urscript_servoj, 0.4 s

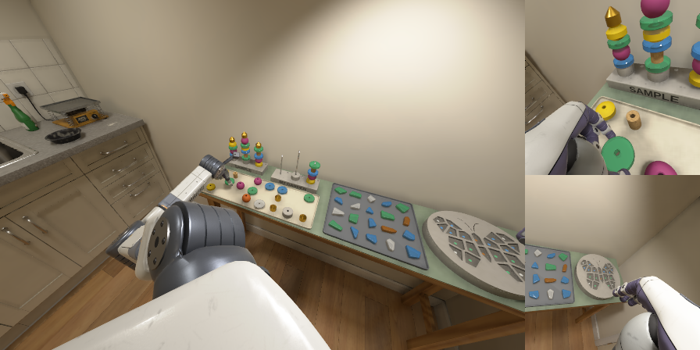R joints 117 15 -78 101 -98 101 -96, 477 31 423, 0 0 -100, 100 0 0, 96, tips 15 -12 123, 21 106 124, 4 106 125, -13 107 122, -28 104 102. L joints -40 35 58 102 30 -65 65, 240 729 35, 33 -1 -95, -1 -100 0, 27, tips 15 -17 124, 15 -73 126, 7 -44 65, -10 -40 58, -21 -40 52. Torso joints 687. Base. Head 63 40. Camera 89 76 608, 35 68 -64, 89 -46 0
servoj([2.0341, 0.2645, -1.3570, 1.7633, -1.7143, 1.7653, -1.6747]) # right
rq_move(0) # right
set_thumb([0.015, -0.012, 0.123]) # right
set_index([0.021, 0.106, 0.124]) # right
set_middle([0.004, 0.106, 0.125]) # right
set_ring([-0.013, 0.107, 0.122]) # right
set_little([-0.028, 0.104, 0.102]) # right
servoj([-0.6978, 0.6167, 1.0073, 1.7842, 0.5225, -1.1326, 1.1324]) # left
rq_move(184) # left
set_thumb([0.015, -0.017, 0.124]) # left
set_index([0.015, -0.073, 0.126]) # left
set_middle([0.007, -0.044, 0.065]) # left
set_ring([-0.010, -0.040, 0.058]) # left
set_little([-0.021, -0.040, 0.052]) # left
set_torso([0.687])
set_base([0.000, 0.000, 0.0000])
set_head([1.0937, 0.6941])

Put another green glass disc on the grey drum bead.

servoj([2.0349, 0.2644, -1.3564, 1.7634, -1.7137, 1.7659, -1.6746]) # right
servoj([-0.6015, 0.7633, 0.9341, 1.8903, 0.4907, -1.3564, 1.2867]) # left
rq_move(223) # left
set_thumb([0.016, -0.026, 0.123]) # left
set_index([0.016, -0.064, 0.124]) # left
set_middle([0.007, -0.045, 0.063]) # left
set_ring([-0.011, -0.041, 0.057]) # left
set_head([1.0924, 0.6933])
